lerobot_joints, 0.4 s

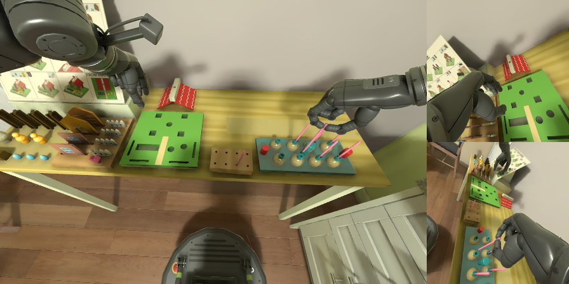R joints 90 79 -54 124 113 -70 -14, 394 -236 969, 6 9 -99, 48 87 11, 0, tips 17 36 106, 20 52 108, 6 44 68, -10 41 60, -21 41 54. L joints 126 51 -91 122 77 -92 81, 479 195 984, 0 0 -100, -98 -21 0, 32, tips 15 -23 124, 24 -70 125, 7 -70 125, -10 -40 66, -21 -39 59. Torso joints 169. Base. Camera 164 1 1237, 57 2 -82, 2 -100 -1
{"right_j1.pos": 90.0, "right_j2.pos": 79.2, "right_j3.pos": -54.3, "right_j4.pos": 124.3, "right_j5.pos": 113.1, "right_j6.pos": -69.9, "right_j7.pos": -14.0, "right_grip.pos": 0, "right_thumb_x.pos": 17.3, "right_thumb_y.pos": 36.4, "right_thumb_z.pos": 106.0, "right_index_x.pos": 19.6, "right_index_y.pos": 52.3, "right_index_z.pos": 108.2, "right_middle_x.pos": 6.2, "right_middle_y.pos": 43.5, "right_middle_z.pos": 67.9, "right_ring_x.pos": -9.7, "right_ring_y.pos": 41.0, "right_ring_z.pos": 60.2, "right_little_x.pos": -21.4, "right_little_y.pos": 40.7, "right_little_z.pos": 54.3, "left_j1.pos": 125.7, "left_j2.pos": 51.5, "left_j3.pos": -90.9, "left_j4.pos": 121.7, "left_j5.pos": 76.6, "left_j6.pos": -92.3, "left_j7.pos": 80.7, "left_grip.pos": 33, "left_thumb_x.pos": 15.0, "left_thumb_y.pos": -23.4, "left_thumb_z.pos": 124.2, "left_index_x.pos": 23.9, "left_index_y.pos": -70.0, "left_index_z.pos": 125.4, "left_middle_x.pos": 6.6, "left_middle_y.pos": -70.0, "left_middle_z.pos": 125.4, "left_ring_x.pos": -10.2, "left_ring_y.pos": -40.2, "left_ring_z.pos": 65.8, "left_little_x.pos": -21.2, "left_little_y.pos": -39.2, "left_little_z.pos": 59.4, "t1.pos": 169.2, "forward.pos": 0.0, "left.pos": 0.0, "turn_left.pos": 0.0}

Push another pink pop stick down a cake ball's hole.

{"right_j1.pos": 88.3, "right_j2.pos": 81.2, "right_j3.pos": -54.7, "right_j4.pos": 124.1, "right_j5.pos": 113.5, "right_j6.pos": -69.0, "right_j7.pos": -16.6, "right_grip.pos": 0, "right_thumb_x.pos": 17.5, "right_thumb_y.pos": 38.6, "right_thumb_z.pos": 105.1, "right_index_x.pos": 20.0, "right_index_y.pos": 49.8, "right_index_z.pos": 106.9, "right_middle_x.pos": 6.1, "right_middle_y.pos": 43.5, "right_middle_z.pos": 68.4, "right_ring_x.pos": -9.8, "right_ring_y.pos": 41.3, "right_ring_z.pos": 60.1, "right_little_x.pos": -21.1, "right_little_y.pos": 40.6, "right_little_z.pos": 54.1, "left_j1.pos": 125.7, "left_j2.pos": 51.4, "left_j3.pos": -90.9, "left_j4.pos": 121.7, "left_j5.pos": 76.6, "left_j6.pos": -92.3, "left_j7.pos": 80.7, "left_grip.pos": 33, "left_thumb_x.pos": 14.8, "left_thumb_y.pos": -23.5, "left_thumb_z.pos": 124.2, "left_index_x.pos": 23.9, "left_index_y.pos": -70.5, "left_index_z.pos": 125.4, "left_middle_x.pos": 6.5, "left_middle_y.pos": -70.2, "left_middle_z.pos": 125.4, "left_ring_x.pos": -10.3, "left_ring_y.pos": -40.8, "left_ring_z.pos": 65.0, "left_little_x.pos": -21.1, "left_little_y.pos": -39.4, "left_little_z.pos": 59.3, "t1.pos": 169.2, "forward.pos": 0.1, "left.pos": 0.2, "turn_left.pos": 0.0}
